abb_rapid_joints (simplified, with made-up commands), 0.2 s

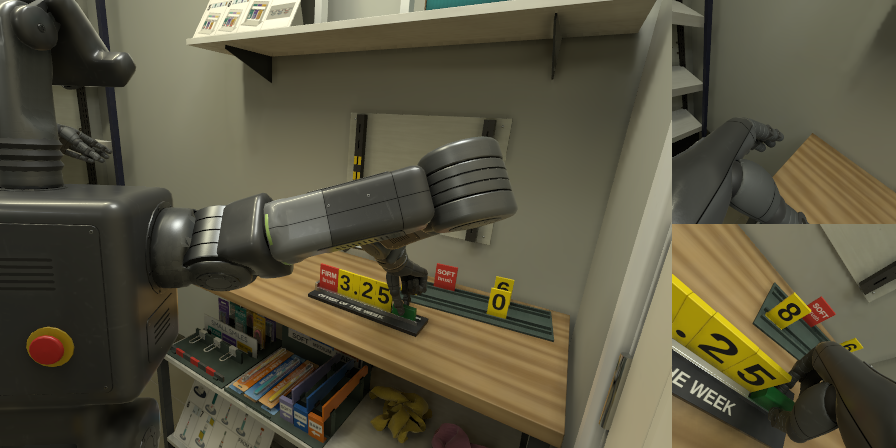R joints 45 119 -66 126 49 -53 75, 277 -579 904, -11 -16 -98, 75 -66 2, 8, tips 14 30 124, 16 60 126, 7 45 63, -10 43 56, -22 42 51. L joints 69 26 -4 92 55 -93 59, 594 207 1190, 20 -80 -56, -97 -25 1, 96, tips 15 12 123, 21 -106 124, 4 -106 125, -13 -107 122, -28 -104 102. Torso joints 253. Base. Camera -453 -324 1308, 96 -11 -27, -10 -99 5
T_ROB_R: MoveAbsJ [44.9,118.7,-65.9,126.0,49.2,-52.7,75.2], v10, fine, tool0;
T_ROB_R: g_MoveTo 7.8;
T_ROB_R: Set_thumb [14.2,29.6,124.3];
T_ROB_R: Set_index [15.8,59.9,125.6];
T_ROB_R: Set_middle [6.8,44.9,62.5];
T_ROB_R: Set_ring [-9.8,43.0,56.0];
T_ROB_R: Set_little [-22.3,42.2,50.9];
T_ROB_L: MoveAbsJ [69.0,25.6,-4.0,92.5,55.4,-93.4,58.6], v10, fine, tool0;
T_ROB_L: g_MoveTo 96.0;
T_ROB_L: Set_thumb [15.0,12.0,123.1];
T_ROB_L: Set_index [21.1,-105.6,124.2];
T_ROB_L: Set_middle [4.0,-106.2,125.3];
T_ROB_L: Set_ring [-12.6,-106.9,121.5];
T_ROB_L: Set_little [-28.1,-104.4,102.2];
Set_torso [253.3];
Set_base [0.0,0.0,0.0];

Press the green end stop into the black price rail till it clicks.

T_ROB_R: MoveAbsJ [45.0,122.1,-60.9,126.5,56.4,-53.7,70.1], v150, fine, tool0;
T_ROB_R: g_MoveTo 16.3;
T_ROB_R: Set_thumb [14.2,21.6,124.3];
T_ROB_R: Set_index [14.8,69.9,125.6];
T_ROB_R: Set_middle [6.8,43.9,66.5];
T_ROB_R: Set_ring [-9.8,41.0,59.0];
T_ROB_R: Set_little [-21.3,40.2,52.9];
